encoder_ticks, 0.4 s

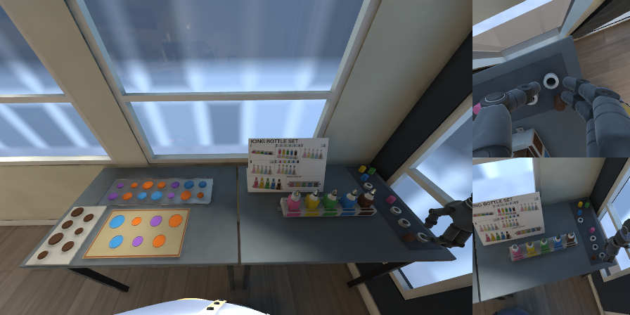R joints 113 80 -128 98 -75 1 -63, 598 -715 859, -1 -1 -100, -98 17 1, 40, tips 0 -32 176, 15 31 178, -15 31 178. Torso joints 703. Base. Camera 136 9 1527, 73 17 -66, 23 -97 -1
3334,2959,591,3162,1196,2060,1328,40,0,-32,176,15,31,178,-15,31,178,703,0,0,2048

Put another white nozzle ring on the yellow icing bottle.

3270,2952,618,3153,1231,2050,1328,41,0,-32,176,15,31,178,-15,30,178,704,0,0,2048
